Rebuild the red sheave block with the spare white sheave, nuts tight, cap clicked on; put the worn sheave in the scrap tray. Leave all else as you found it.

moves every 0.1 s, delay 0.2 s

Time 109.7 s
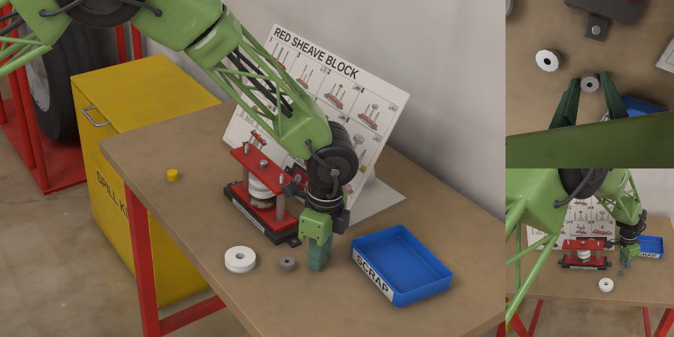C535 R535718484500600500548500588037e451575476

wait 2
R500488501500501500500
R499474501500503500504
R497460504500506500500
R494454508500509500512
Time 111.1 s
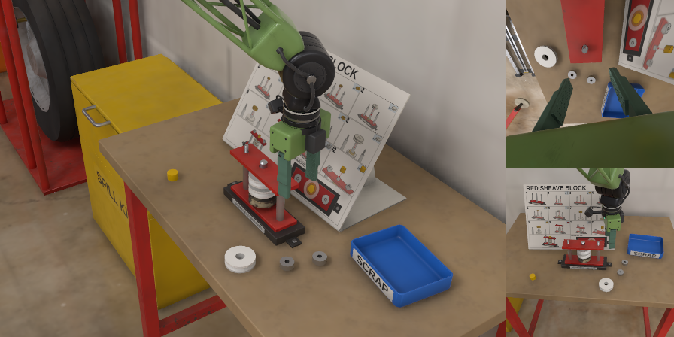C535 R521682503500600500573500569065e430548487

R476511534500510500500
R483521525500509501500
R491523513
R497518504500502500500
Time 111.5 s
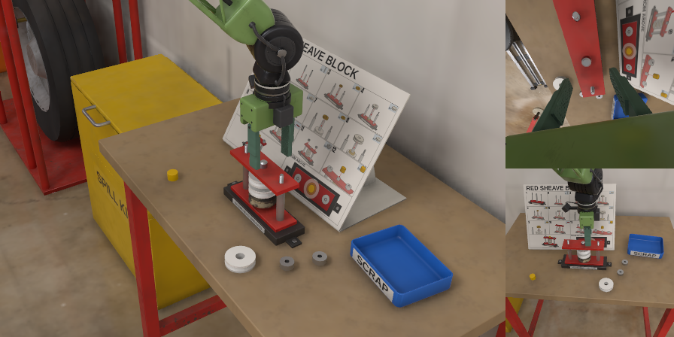C535 R510684518500600500582500557065e425545496

R499509500
hold
R500500500
hold
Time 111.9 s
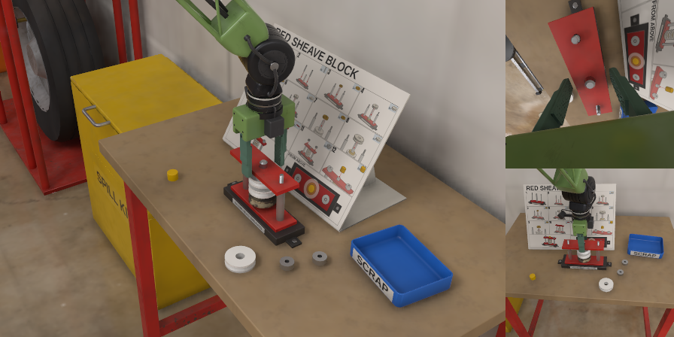C535 R508690521500600500584500554065e427548498

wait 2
R500500500500500500460
R500500500500500500460
R500500500501500500460
R500500500501500500460
R500500500500500500490
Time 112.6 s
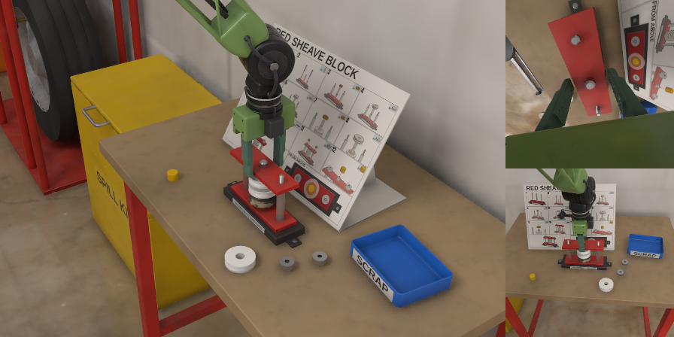C535 R508690521500600500584500554052e427548497

R500500500500500500490
R500500500500500500490
hold
hold
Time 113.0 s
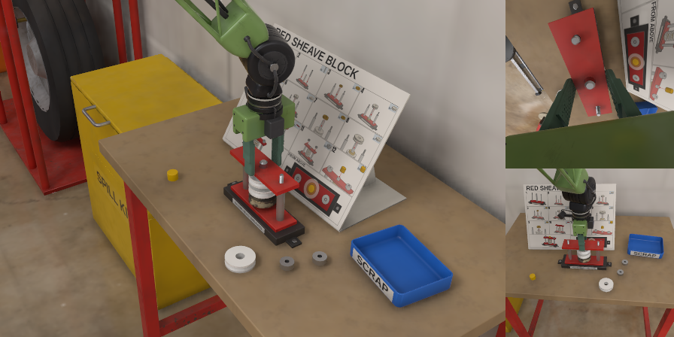C535 R508690521500600500584500554052e427548497

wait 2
R500487500
R499474500
R494463500
R488463500
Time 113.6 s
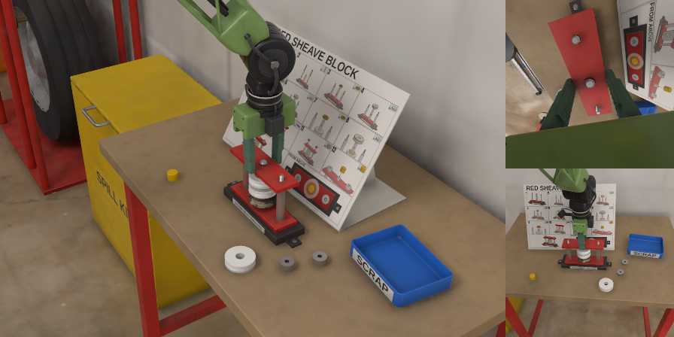C535 R508683521500600500584500554052e425545497

R476479501
R465501502
R462523503
R463533502
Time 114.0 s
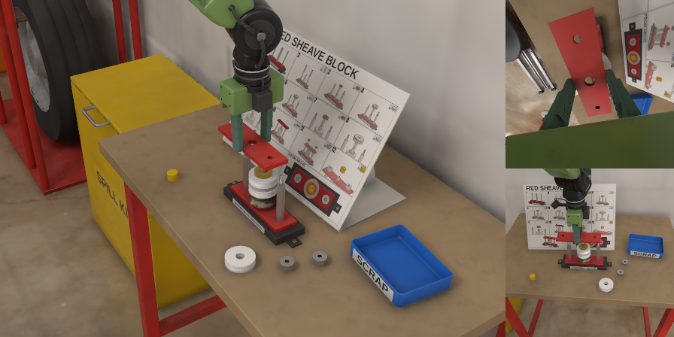C535 R497679521500600500584499554052e416537496

R466539501
R470542501
R475545501
R480547501
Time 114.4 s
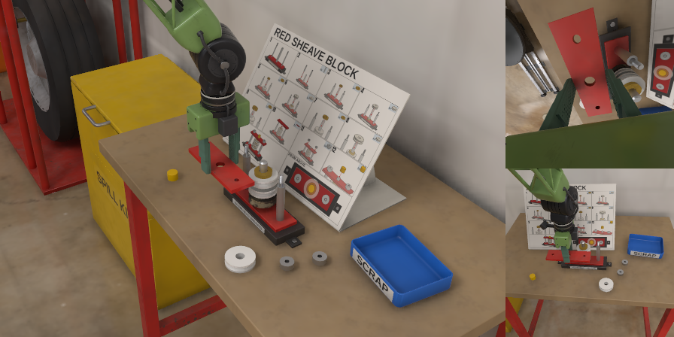C535 R483697522500600500584499554052e418539500

R487542501
R492535500
R497523500
R499513500
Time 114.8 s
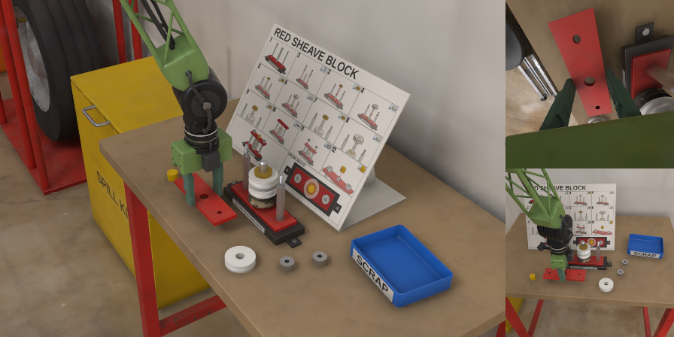C535 R478713522500600500584500554052e426548504

R500505500
hold
hold
R500500500500500500510
